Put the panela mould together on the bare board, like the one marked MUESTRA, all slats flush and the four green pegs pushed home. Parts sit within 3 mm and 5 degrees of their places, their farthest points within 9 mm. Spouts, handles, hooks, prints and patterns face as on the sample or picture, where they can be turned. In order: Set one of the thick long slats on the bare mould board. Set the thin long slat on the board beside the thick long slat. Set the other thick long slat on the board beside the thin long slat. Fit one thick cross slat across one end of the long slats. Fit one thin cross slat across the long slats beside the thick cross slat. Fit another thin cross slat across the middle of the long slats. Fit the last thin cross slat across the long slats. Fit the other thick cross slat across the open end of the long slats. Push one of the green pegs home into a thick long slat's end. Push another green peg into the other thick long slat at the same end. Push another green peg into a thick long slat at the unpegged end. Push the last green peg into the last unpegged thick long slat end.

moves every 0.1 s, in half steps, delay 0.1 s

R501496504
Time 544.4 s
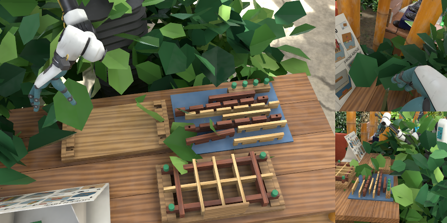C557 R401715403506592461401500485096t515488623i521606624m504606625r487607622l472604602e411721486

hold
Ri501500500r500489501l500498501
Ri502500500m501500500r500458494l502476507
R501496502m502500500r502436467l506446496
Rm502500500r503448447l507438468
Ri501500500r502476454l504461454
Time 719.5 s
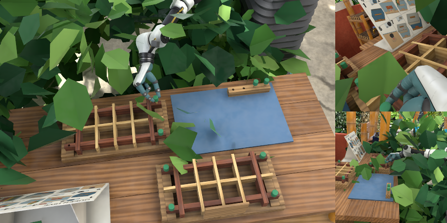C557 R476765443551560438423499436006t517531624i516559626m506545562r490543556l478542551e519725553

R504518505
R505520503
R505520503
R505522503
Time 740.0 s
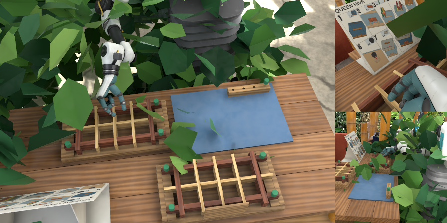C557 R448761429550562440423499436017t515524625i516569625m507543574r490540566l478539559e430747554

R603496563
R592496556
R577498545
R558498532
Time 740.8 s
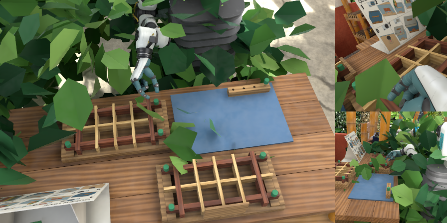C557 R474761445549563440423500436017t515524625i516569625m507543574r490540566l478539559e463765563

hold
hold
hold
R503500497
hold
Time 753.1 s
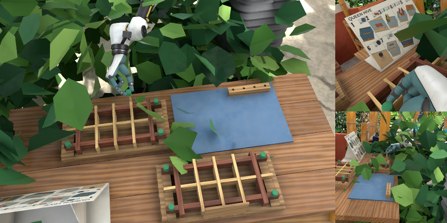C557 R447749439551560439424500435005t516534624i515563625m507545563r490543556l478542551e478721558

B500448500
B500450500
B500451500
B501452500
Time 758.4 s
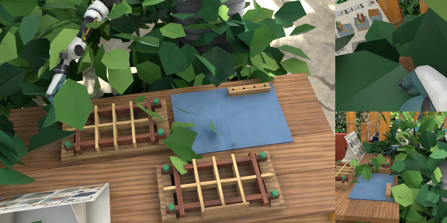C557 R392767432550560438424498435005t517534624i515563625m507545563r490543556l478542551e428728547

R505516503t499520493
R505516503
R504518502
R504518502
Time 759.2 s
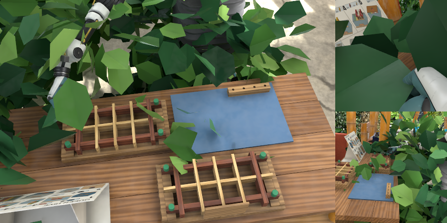C557 R391770432550560438424498436005t517534624i515563625m507545563r490543556l478542551e430729545

R505502503500500500500t499511497i502488497
R505496503t500501500i500499500
Rt500498500i500502500
R504492502t500496500i500503500
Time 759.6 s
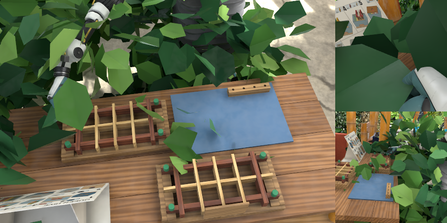C557 R391770432550560438424498436007t517533625i515564625m507545563r490543556l478542551e429729546

R504476502t499488500i500509500m500500502r500499502l500499501
R505454503t499483500i500516500m500499506r500497503l500499503
R517438504500504500500t499487500i500510500m500498507r500499503l501498506
R532438504499508498500i500504500m499498508r500499506
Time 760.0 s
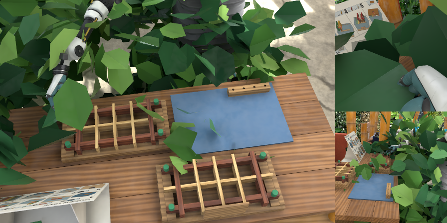C557 R392764432550560438423498436028t516518625i515578625m507544568r490541559l478540554e427727549

R551454504497514500500t499498500m499500506l500499503
R564476504496516498500l500500502
R572488502496518498500r500500502l500500502
R577490501495518497500m500500501r500500502
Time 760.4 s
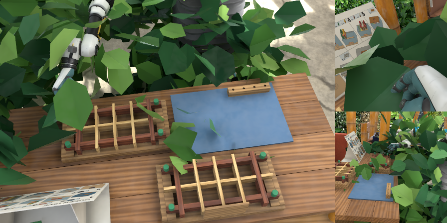C557 R403758432544559432417497444029t515516625i515577625m506544573r490541564l478539558e426730557

R586490503493522498500r500500502l501500502
R596490503493526498500
R609488502493530498500
R621486500493532498500
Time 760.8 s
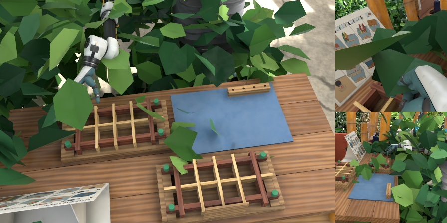C557 R421756432532556423409496460029t515516625i515577625m506544574r490541566l479539559e435742559

R626486501493534498500
R629486501493534498500
R631486500493534498500
R628486500493534498500
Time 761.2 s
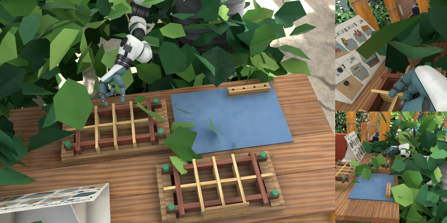C557 R445754432513552415402497483029t515516625i515577625m506544574r490541566l479539559e464760552

R615488500493530498500
R599490500494526500500
R577492501494520500500
R555492500497514500500
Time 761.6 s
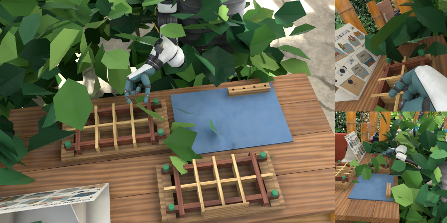C557 R465752431497548412400497501029t515516625i515577625m506544574r490541566l479539559e492763546

R533494501497508500500
hold
hold
hold
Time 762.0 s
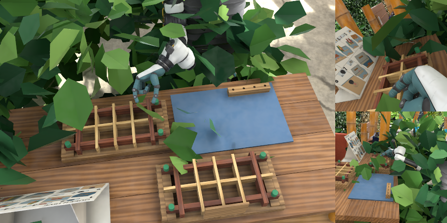C557 R468752431494547412400498505029t515516625i515577625m506544574r490541566l479539559e497763545

hold
R503496503
hold
hold
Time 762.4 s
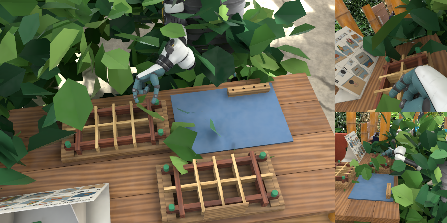C557 R468752431494547412400498505029t515516625i515577625m506544574r490541566l479539559e497763545

hold
hold
hold
hold
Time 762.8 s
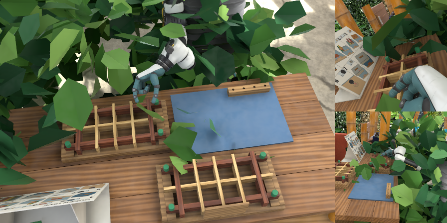C557 R468752431495547412400498505029t515516625i515577625m506544574r490541566l479539559e497763545

done
